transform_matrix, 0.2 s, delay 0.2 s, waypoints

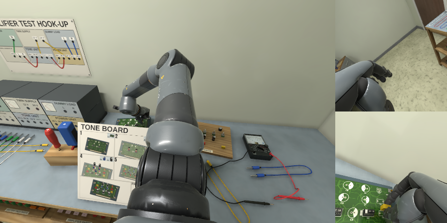R 296 -750 48, 0 -8 -100, -32 -94 7, 0, tips 17 38 124, 24 56 125, 6 45 63, -14 43 56. L 556 242 384, 0 0 -100, -100 0 0, 96, tips 17 13 122, 29 -106 123, 6 -107 125, -18 -107 121. Base. Head -83 35. Camera 61 -87 608, 10 -81 -58, -99 -12 0
right matrix: 0.947 -0.322 0.004 0.296 -0.321 -0.944 -0.079 -0.750 0.029 0.074 -0.997 0.048; gripper: 0.000; thumb: 0.017 0.038 0.124; index: 0.024 0.056 0.125; middle: 0.006 0.045 0.063; ring: -0.014 0.043 0.056
left matrix: 0.000 -1.000 0.000 0.556 -1.000 0.000 -0.001 0.242 0.001 0.000 -1.000 0.384; gripper: 0.096; thumb: 0.017 0.013 0.122; index: 0.029 -0.106 0.123; middle: 0.006 -0.107 0.125; ring: -0.018 -0.107 0.121
base: 0.000 0.000 0.000
head: -1.450 0.619

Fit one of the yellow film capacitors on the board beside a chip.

right matrix: 0.973 -0.231 0.000 0.292 -0.231 -0.971 -0.064 -0.749 0.015 0.062 -0.998 0.044; thumb: 0.020 0.052 0.119; index: 0.023 0.042 0.120; ring: -0.013 0.043 0.056
left matrix: 0.000 -1.000 0.000 0.556 -1.000 0.000 0.000 0.242 0.000 0.000 -1.000 0.384
head: -1.432 0.618
